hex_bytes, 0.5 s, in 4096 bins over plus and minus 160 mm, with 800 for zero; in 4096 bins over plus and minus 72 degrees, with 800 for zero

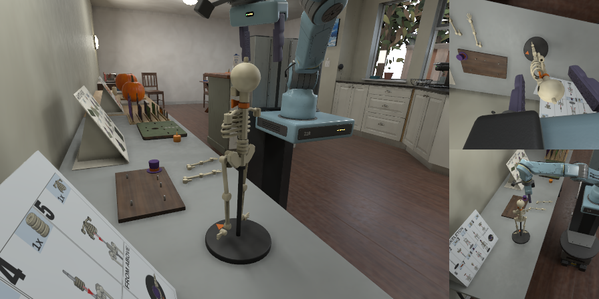R 47 -23 541, 10 99 11, 71 0 -70, 63. Camera 363, 1 31 95, 100 -2 0

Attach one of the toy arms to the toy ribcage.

99856DA147528844681F2
